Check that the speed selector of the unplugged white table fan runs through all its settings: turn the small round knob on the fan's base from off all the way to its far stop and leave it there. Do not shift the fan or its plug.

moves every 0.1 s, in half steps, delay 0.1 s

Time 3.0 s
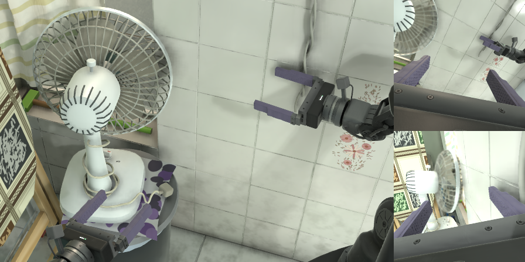C548 R542776535413507548548492588110e627703460 L463785457550507586584475453110e471727348

R501498498 L501498498
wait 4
R492506497500500500460
R483514492500498497460
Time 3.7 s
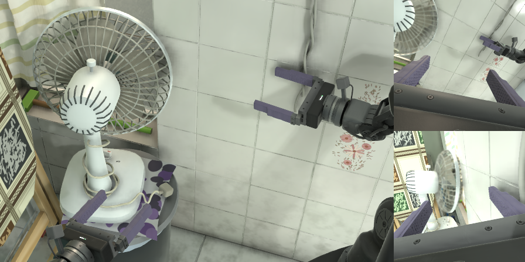C548 R542776535413507548548492588110e627703460 L463785457550507586584475453110e471727348

R465528486501498496460
R449542481501498493460
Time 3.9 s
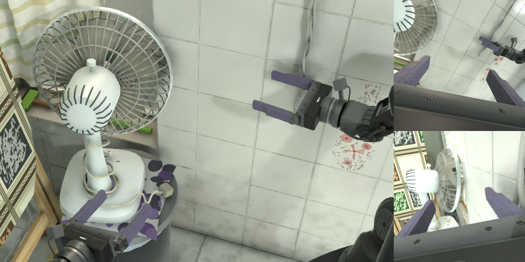C548 R540778535412508548547492588092e626704461 L463786457550507586584475453110e471727348

R438554479500496490460
R431560482500496490464
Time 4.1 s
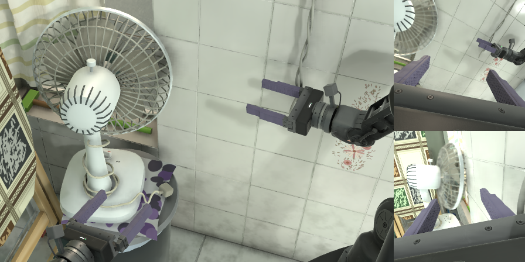C548 R534783533412510547546490588074e624705466 L463785457550507586584475453110e471727348

R427566486500498490500
R428568492500498490500
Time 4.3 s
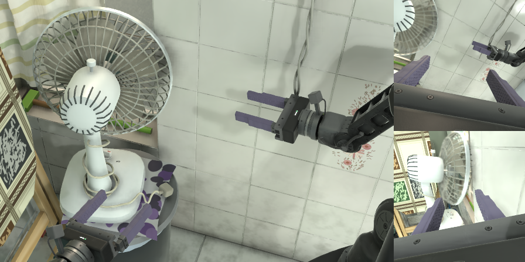C548 R527789531412513545544489589056e620707473 L463785457550507586584475453110e471727348

R430568496502498491500
R432570503503498490500
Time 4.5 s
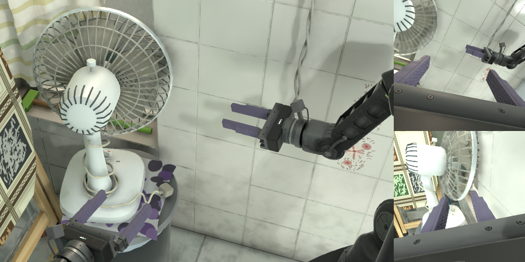C548 R518797530412517545543487589039e613711480 L463786457550507586584475453110e471727348

R433570508501500488500
R433570514500500490500
